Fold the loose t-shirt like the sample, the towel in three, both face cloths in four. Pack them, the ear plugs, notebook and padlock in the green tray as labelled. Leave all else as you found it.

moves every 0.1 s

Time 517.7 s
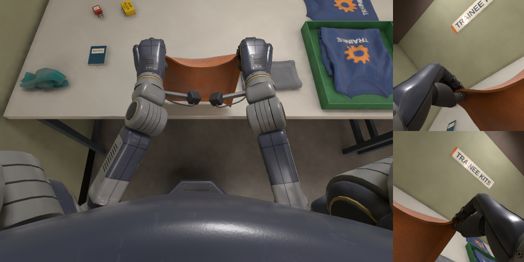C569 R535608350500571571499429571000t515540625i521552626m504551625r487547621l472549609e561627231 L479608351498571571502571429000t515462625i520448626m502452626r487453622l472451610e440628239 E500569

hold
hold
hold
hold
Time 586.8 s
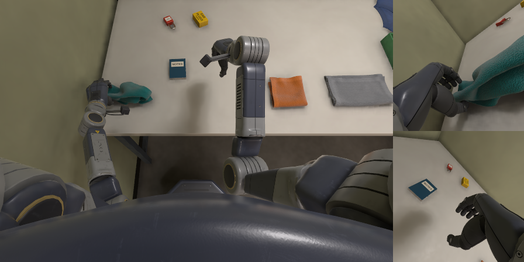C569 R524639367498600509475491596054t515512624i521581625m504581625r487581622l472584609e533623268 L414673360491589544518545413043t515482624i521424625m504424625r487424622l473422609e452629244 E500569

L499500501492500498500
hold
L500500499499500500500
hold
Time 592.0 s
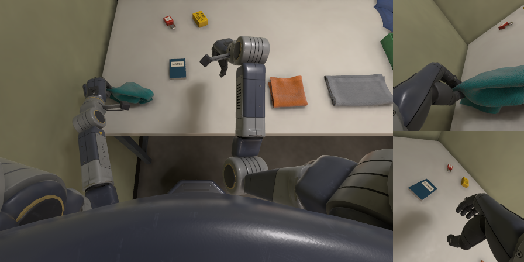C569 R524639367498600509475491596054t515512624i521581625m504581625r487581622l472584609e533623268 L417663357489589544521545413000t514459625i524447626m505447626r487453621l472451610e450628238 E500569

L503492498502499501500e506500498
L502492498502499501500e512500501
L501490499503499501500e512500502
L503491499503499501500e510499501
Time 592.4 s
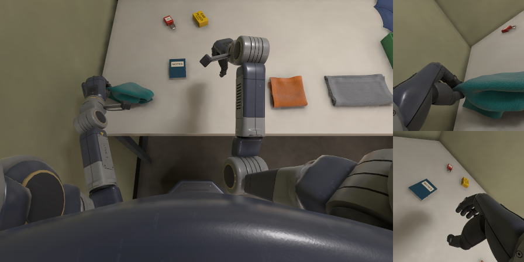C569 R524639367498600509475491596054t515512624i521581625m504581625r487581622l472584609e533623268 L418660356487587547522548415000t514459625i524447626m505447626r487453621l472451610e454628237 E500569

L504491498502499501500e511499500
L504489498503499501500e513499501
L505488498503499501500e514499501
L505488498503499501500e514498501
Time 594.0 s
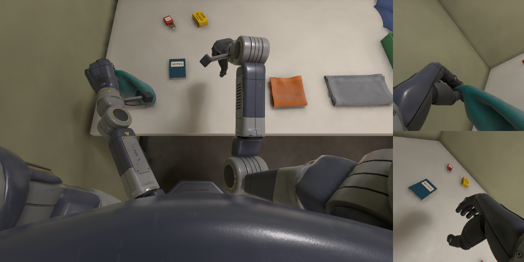C569 R524639367498600509475491596054t515512624i521581625m504581625r487581622l472584609e533623268 L433631355474571566526571434000t514459625i524447626m505447626r487453621l472451610e487618235 E500569

hold
hold
hold
R500496499e500496500 L500496499e502496502
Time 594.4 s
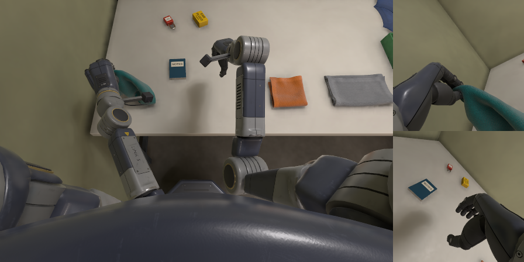C569 R524639367498600509475491596054t515512624i521581625m504581625r487581622l472584609e533623268 L433631355474571566526571434000t514459625i524447626m505447626r487453621l472451610e487618235 E500569

R500490499e500490500 L500490499e502490502
R500484499e500484500 L500484498e501484501
R500478499e499480501 L500478498e501480501
R500473499e498478503 L500473499e504478503
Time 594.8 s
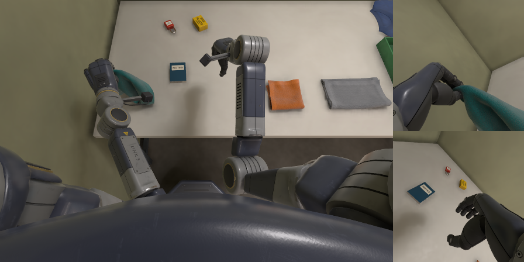C569 R524638367498600509475491596054t515512624i521581625m504581625r487581622l472584609e533624268 L433630355474571566526571434000t514459625i524447626m505447626r487453621l472451610e488618235 E500569

R500476499e499479502 L500476499e503479502
R500478499e499480501 L500479499e501480501
R501481499e500480500 L501481499e499481500
R500481499e500480500 L500480499e499480500
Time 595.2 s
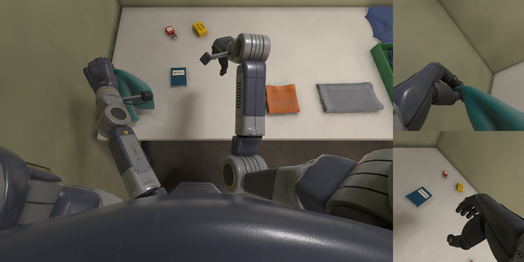C569 R524638367498600509475491596054t515512624i521581625m504581625r487581622l472584609e533624268 L433629355474571566525571434000t514459625i524447626m505447626r487453621l472451610e489618236 E500569

R500480498e500479500 L500479499e500480501
R500479498e500479500 L500479499e500480500
R500478499e500479501 L500479498e500479500
R500478499e500479501 L500479498e500479500
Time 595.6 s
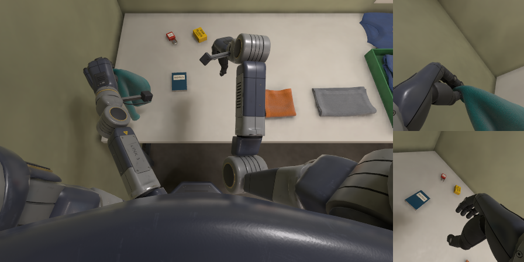C569 R524638367498600509475491596054t515512624i521581625m504581625r487581622l472584609e533624268 L433629355474571566526571434000t514459625i524447626m505447626r487453621l472451610e489618236 E500569

R500480499e500479501 L500479499e500480500
R501482499e500480500 L500482499e498481500
R500487499e501482498 L500487499e496483498
R500494499e501490499 L500493499e497491498
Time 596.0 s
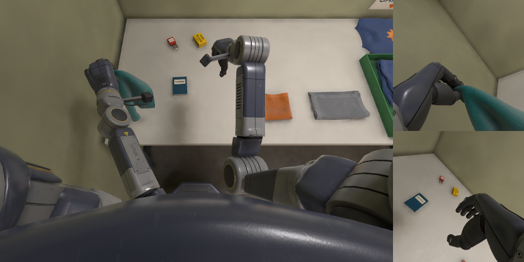C569 R524640367498600509475491596054t515512624i521581625m504581625r487581622l472584609e533623268 L433631355474571566526571434000t514459625i524447626m505447626r487453621l472451610e488618235 E500569

hold
hold
hold
R500498499
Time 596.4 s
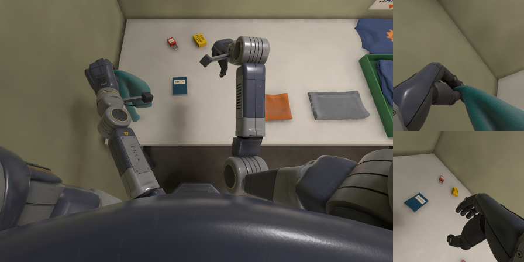C569 R524640367498600508475491596054t515512624i521581625m504581625r487581622l472584609e533623267 L433631355474571566526571434000t514459625i524447626m505447626r487453621l472451610e487618235 E500569

hold
L500499498
hold
hold
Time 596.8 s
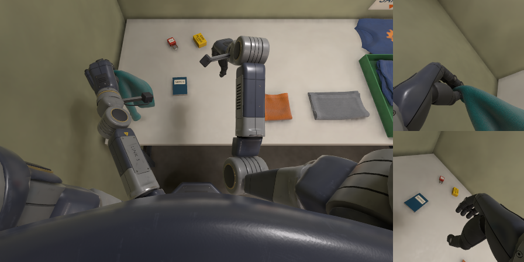C569 R524639367498600509475491596054t515512624i521581625m504581625r487581622l472584609e533623268 L433631355474571566526571434000t514459625i524447626m505447626r487453621l472451610e487618235 E500569

hold
hold
hold
hold
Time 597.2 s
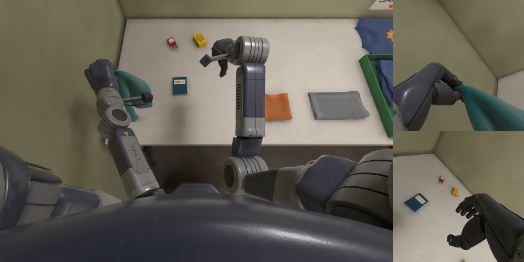C569 R524639367498600509475491596054t515512624i521581625m504581625r487581622l472584609e533623268 L433631355474571566526571434000t514459625i524447626m505447626r487453621l472451610e487618235 E500569

hold
hold
hold
hold
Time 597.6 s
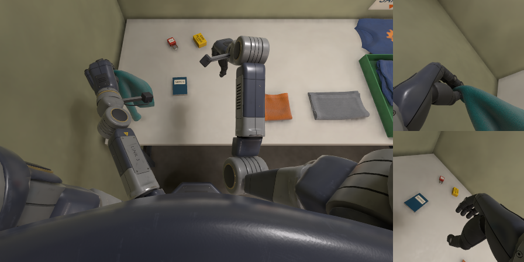C569 R524639367498600509475491596054t515512624i521581625m504581625r487581622l472584609e533623268 L433631355474571566526571434000t514459625i524447626m505447626r487453621l472451610e487618235 E500569

hold
hold
hold
hold
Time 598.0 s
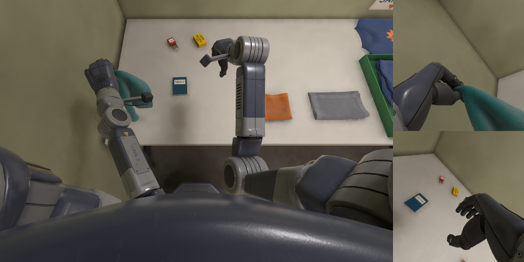C569 R524639367498600509475491596054t515512624i521581625m504581625r487581622l472584609e533623268 L433631355474571566526571434000t514459625i524447626m505447626r487453621l472451610e487618235 E500569

hold
hold
hold
hold
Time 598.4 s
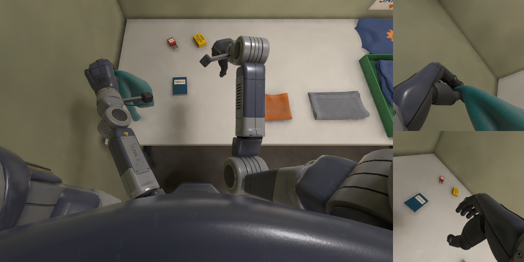C569 R524639367498600509475491596054t515512624i521581625m504581625r487581622l472584609e533623268 L433631355474571566526571434000t514459625i524447626m505447626r487453621l472451610e487618235 E500569

hold
hold
hold
hold
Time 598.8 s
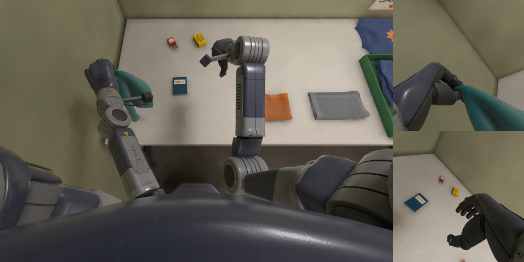C569 R524639367498600509475491596054t515512624i521581625m504581625r487581622l472584609e533623268 L433631355474571566526571434000t514459625i524447626m505447626r487453621l472451610e487618235 E500569

hold
hold
hold
hold
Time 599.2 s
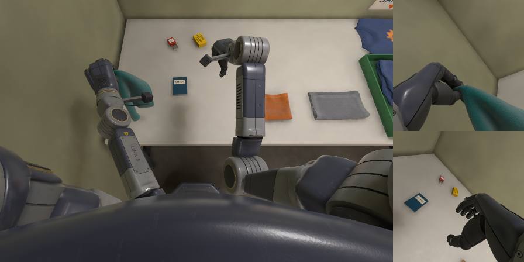C569 R524639367498600509475491596054t515512624i521581625m504581625r487581622l472584609e533623268 L433631355474571566526571434000t514459625i524447626m505447626r487453621l472451610e487618235 E500569

hold
hold
hold
hold
hold
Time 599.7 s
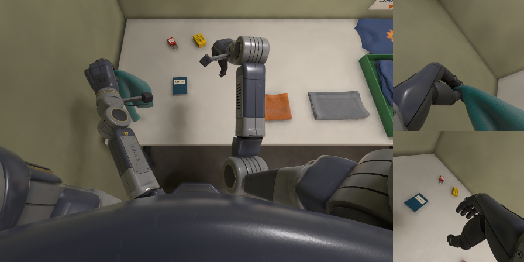C569 R524639367498600509475491596054t515512624i521581625m504581625r487581622l472584609e533623268 L433631355474571566526571434000t514459625i524447626m505447626r487453621l472451610e487618235 E500569

hold
hold
hold
B495494500
B486483500
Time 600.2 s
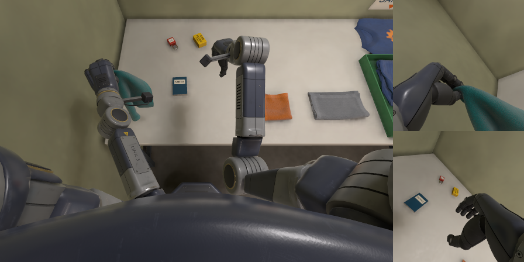C569 R524640366498600508475491596054t515512624i521581625m504581625r487581622l472584609e534623267 L433631354474571566526571434000t514459625i524447626m505447626r487453621l472451610e488618234 E500569

B476472500
B469464499
B465459499
B463457499
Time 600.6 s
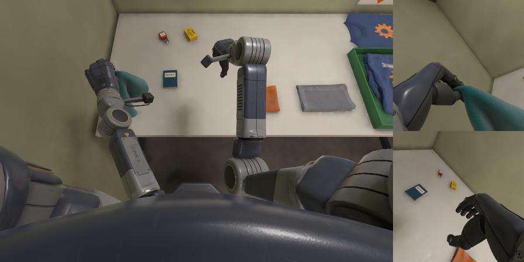C569 R525639366498600509475491596054t515512624i521581625m504581625r487581622l472584609e534623267 L434630354474570566525571434000t514459625i524447626m505447626r487453621l472451610e488617234 E500569

B465459499
B471466500
B479475500
B488486500
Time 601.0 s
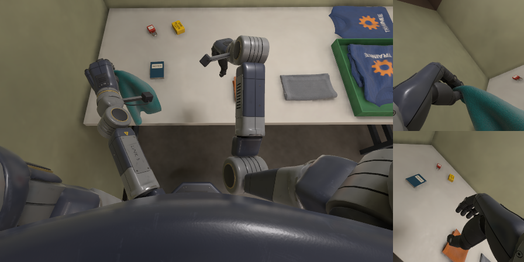C569 R523639368497600509475491596054t515512624i521581625m504581625r487581622l472584609e531623269 L432630355474570566525571434000t514459625i524447626m505447626r487453621l472451610e485618237 E500569

hold
hold
hold
hold
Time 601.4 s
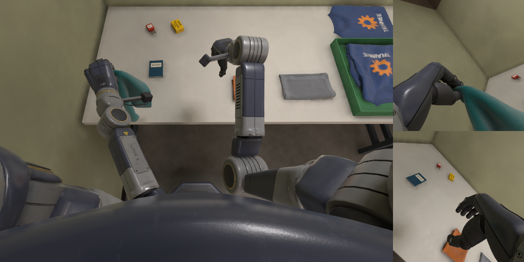C569 R524640367498600508475491596054t515512624i521581625m504581625r487581622l472584609e534623267 L433631355474571566526571434000t514459625i524447626m505447626r487453621l472451610e488618235 E500569

hold
hold
hold
hold
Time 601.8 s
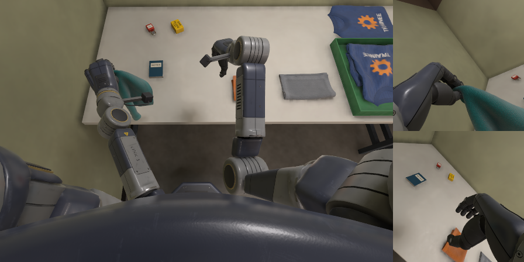C569 R524639367498600509475491596054t515512624i521581625m504581625r487581622l472584609e533623268 L433631355474570566525571434000t514459625i524447626m505447626r487453621l472451610e487618235 E500569

hold
hold
hold
R503501495501502503500
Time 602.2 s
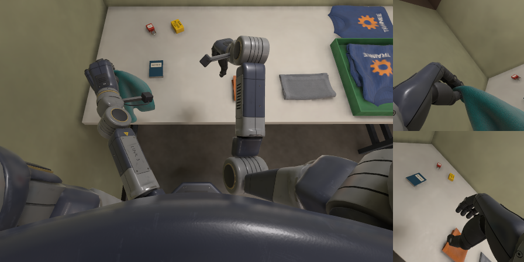C569 R524639367498600509475491596054t515512624i521581625m504581625r487581622l472584609e533623267 L433631355474571566526571434000t514459625i524447626m505447626r487453621l472451610e488618235 E500569

R505503491502504507500l501499500
R508506488503506510500
R509507486504508513500
R510508485504509514500t500501500
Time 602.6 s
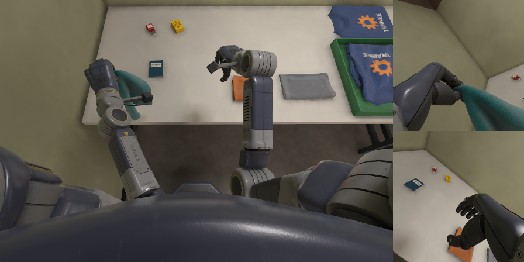C569 R526642363484598514486484598054t515512624i521581625m504581625r487581622l473583609e539626259 L433631355474571566526571434000t514459625i524447626m505447626r487453621l472451610e487618235 E500569

R510508485504509514500m500499500
R510509485504509514500
R510509485504509514500
R510508485505509514500
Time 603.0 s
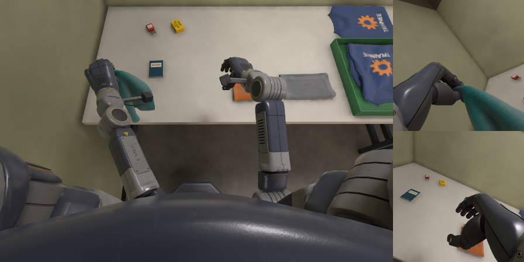C569 R530646357467591523504477597053t515513624i521581625m504581625r487581622l473583609e552629245 L433631355474571566526571434000t514459625i524447626m505447626r487453621l472451610e487618235 E500569

R510508485505509514500i500499500
R510509485504509514500
R509509485504509514500
R509509485504509514500
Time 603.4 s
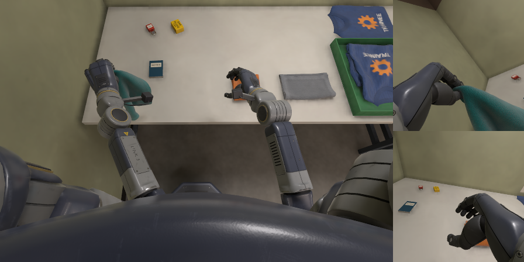C569 R533649351452581535523473594053t515513624i521580625m504581625r487581622l473583609e568626233 L433631355474571566526571434000t514459625i524447626m505447626r487453621l472451610e487618235 E500569

R508509485504509514500r500499500l500499500
R508509484504509514500
R508510484504509514500
R508509485504509514500
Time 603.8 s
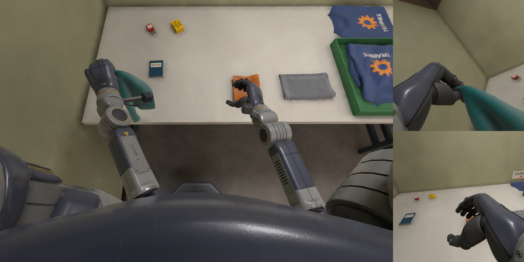C569 R537653345442567547541474587053t515513624i521580625m504581625r487581622l473582609e573622222 L433631355474571566526571434000t514459625i524447626m505447626r487453621l472451610e487618235 E500569

R508509485505509514500t500502500i500499500
R508509484505509514500t500501500m500499500
R507510484504508514500
R507510485504508514500
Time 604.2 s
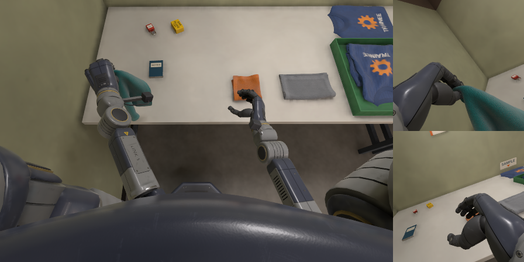C569 R540656339437549560558479579051t515514624i521580625m504580625r487581622l473582609e572619214 L433631355474571566526571434000t514459625i524447626m505447626r487453621l472451610e487618235 E500569

R507509486504509514500t500501500
R507509485504509513500
R507509485504508513500
R506508488503507511500
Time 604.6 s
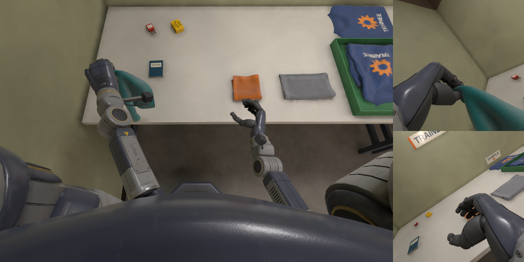C569 R544660334437532571571488569050t516514624i521579625m504580625r487581622l473582609e572617211 L433631355474571566526571434000t514459625i524447626m505447626r487453621l472451610e487618235 E500569

R503505491502505508500
R502502495502503504500
hold
hold
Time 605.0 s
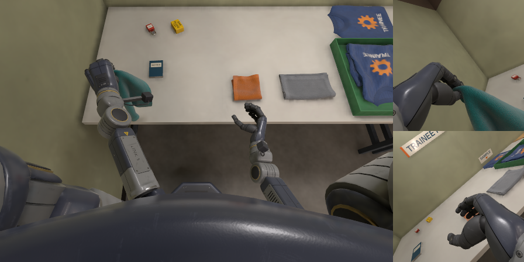C569 R545661331439525575576491565050t516515624i521579625m504580625r487581622l473582609e571617210 L433631355474571566526571434000t514459625i524447626m505447626r487453621l472451610e487618235 E500569

hold
hold
hold
R499499499
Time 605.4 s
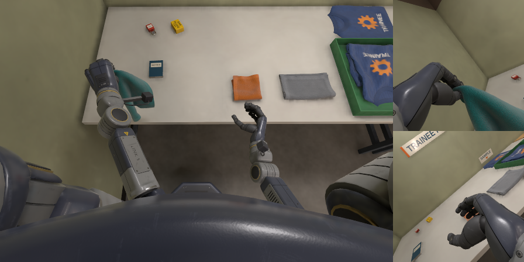C569 R545661332439526575576491565050t516515624i521579625m504580625r487581622l473582609e571617210 L433631355474571566526571434000t514459625i524447626m505447626r487453621l472451610e487618235 E500569

R498499499
hold
hold
hold
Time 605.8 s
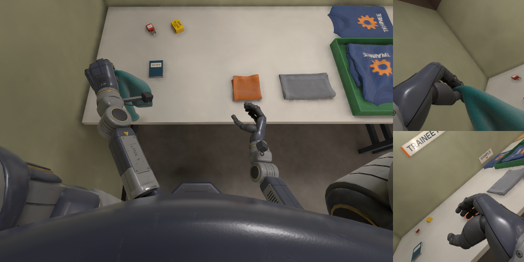C569 R545661332439526575576491565050t516515624i521579625m504580625r487581622l473582609e571617210 L433631355474571566526571434000t514459625i524447626m505447626r487453621l472451610e487618235 E500569

hold
hold
hold
hold
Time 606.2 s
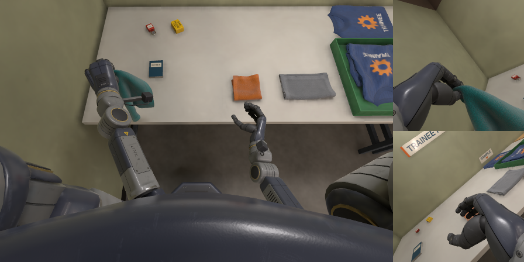C569 R545661332439526575576491565050t516515624i521579625m504580625r487581622l473582609e571617210 L433631355474571566526571434000t514459625i524447626m505447626r487453621l472451610e487618235 E500569

hold
hold
hold
hold
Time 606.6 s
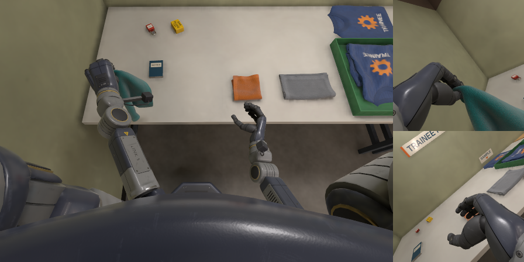C569 R545661332439526575576491565050t516515624i521579625m504580625r487581622l473582609e571617210 L433631355474571566526571434000t514459625i524447626m505447626r487453621l472451610e487618235 E500569

hold
hold
hold
hold
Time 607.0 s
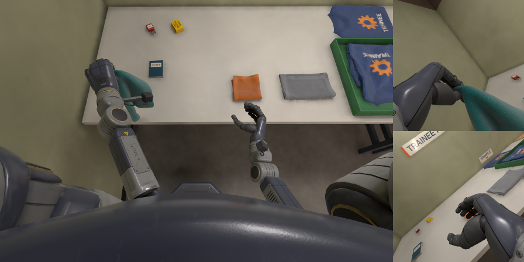C569 R545661332439526575576491565050t516515624i521579625m504580625r487581622l473582609e571617210 L433631355474571566526571434000t514459625i524447626m505447626r487453621l472451610e487618235 E500569

hold
hold
hold
hold
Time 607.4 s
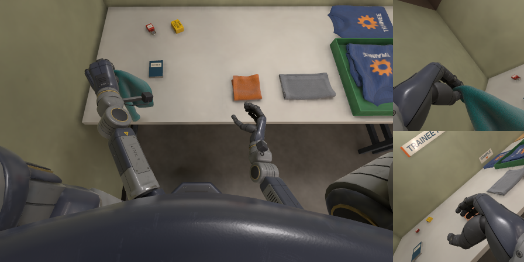C569 R545661332439526575576491565050t516515624i521579625m504580625r487581622l473582609e571617210 L433631355474571566526571434000t514459625i524447626m505447626r487453621l472451610e487618235 E500569

hold
hold
hold
hold
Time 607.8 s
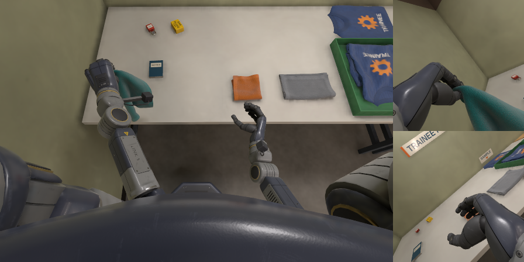C569 R545661332439526575576491565050t516515624i521579625m504580625r487581622l473582609e571617210 L433631355474571566526571434000t514459625i524447626m505447626r487453621l472451610e487618235 E500569

hold
hold
hold
hold
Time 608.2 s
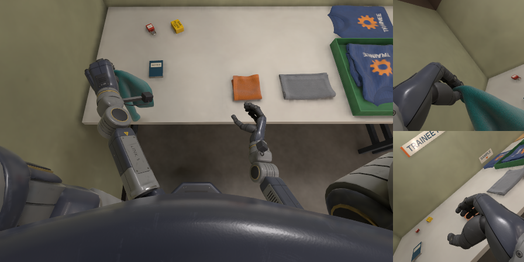C569 R545661332439526575576491565050t516515624i521579625m504580625r487581622l473582609e571617210 L433631355474571566526571434000t514459625i524447626m505447626r487453621l472451610e487618235 E500569

hold
hold
hold
hold
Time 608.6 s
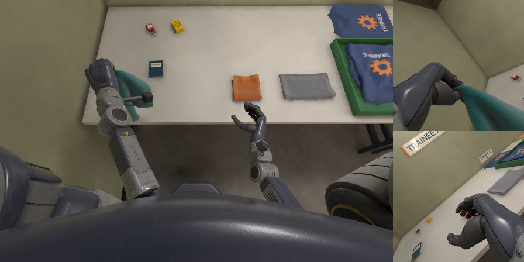C569 R545661332439526575576491565050t516515624i521579625m504580625r487581622l473582609e571617210 L433631355474571566526571434000t514459625i524447626m505447626r487453621l472451610e487618235 E500569

hold
hold
hold
hold
hold
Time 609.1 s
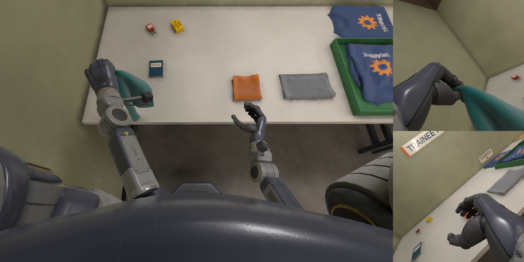C569 R545661332439526575576491565050t516515624i521579625m504580625r487581622l473582609e571617210 L433631355474571566526571434000t514459625i524447626m505447626r487453621l472451610e487618235 E500569

hold
L504497500501502500500
L510494502502504500500
L515492504502507500500
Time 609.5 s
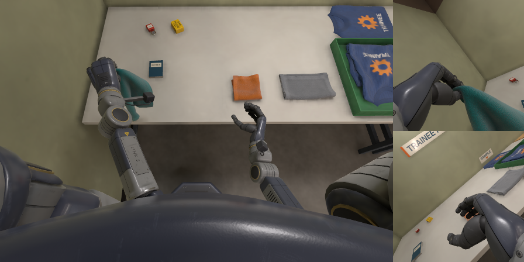C569 R545661332439526575576491565050t516515624i521579625m504580625r487581622l473582609e571617210 L436629356477569568523572434000t514459625i524447626m505447626r487453621l472451610e486618234 E500569

L519490506503509500500
L520489507503509500500
L521489507503510500500
L521489507503510500500
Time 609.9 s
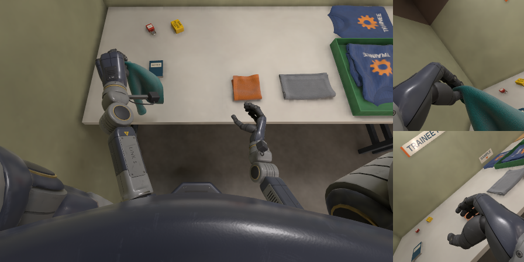C569 R545661332439526575576491565050t516515624i521579625m504580625r487581622l473582609e571617210 L446625360487566574513575435000t514459625i524447627m505447626r487453621l472451610e480621232 E500569

L521489507503510500500
L521489507503510499500
L520489507503509499500
L521489507503509500500
